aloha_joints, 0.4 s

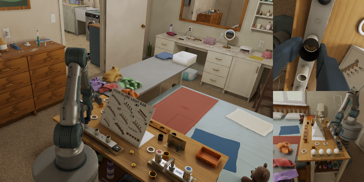R joints -38 29 122 0 29 127, 385 274 896, 0 0 -100, 100 1 0, 36. Torso joints 187. Base. Camera -488 -788 1863, 72 52 -46, 62 -78 7
[-0.657, 0.499, 2.133, 0.004, 0.505, 2.219, 0.40, 0.187, 0.000, 0.000, 0.000]

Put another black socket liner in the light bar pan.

[-0.657, 0.531, 2.136, 0.004, 0.470, 2.218, 0.34, 0.187, 0.000, 0.000, 0.000]
